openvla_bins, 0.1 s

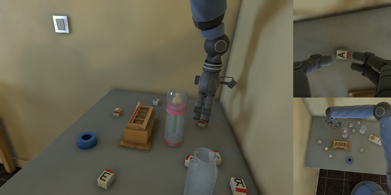R 217 70 652, -3 91 41, -42 36 -84, 45, tips 0 -35 159, 15 33 160, -15 33 160. Base. Camera 365, 3 -91 -41

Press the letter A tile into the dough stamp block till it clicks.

129 133 130 128 128 128 76 128 128 128 128 128 128 128 128 128 128 128 128
